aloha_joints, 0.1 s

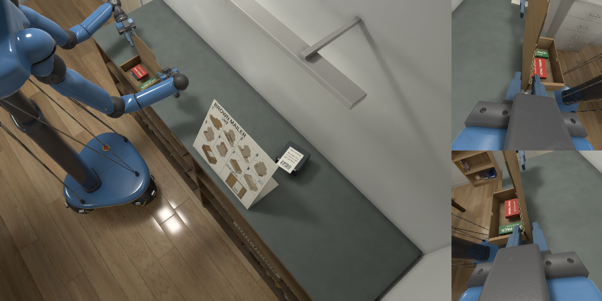R joints 13 16 80 59 -105 -89, 522 -129 124, -1 85 -53, 100 0 -3, 26. L joints 13 19 77 58 -109 -93, 519 135 125, -9 -84 -53, -100 9 3, 26. Torso joints 786. Base. Camera 81 -1274 1574, 26 37 -89, 79 -61 -2
[0.230, 0.326, 1.344, 1.015, -1.907, -1.629, 0.27, 0.225, 0.284, 1.404, 1.023, -1.839, -1.561, 0.27, 0.786, 0.000, 0.000, 0.000]

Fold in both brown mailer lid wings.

[0.229, 0.325, 1.346, 1.015, -1.907, -1.627, 0.00, 0.226, 0.284, 1.404, 1.023, -1.840, -1.562, 0.00, 0.786, 0.000, 0.000, 0.000]
